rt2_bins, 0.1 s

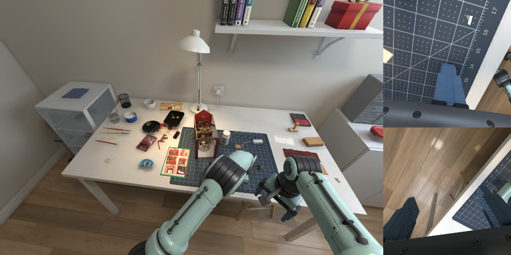R 357 70 246, 0 0 -100, 0 100 0, 94. L 452 248 15, 0 0 -100, -65 -76 0, 0. Camera 6 66 820, 44 58 -69, 80 -61 0

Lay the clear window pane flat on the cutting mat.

0 128 128 128 128 128 128 0 137 123 128 128 128 127 255
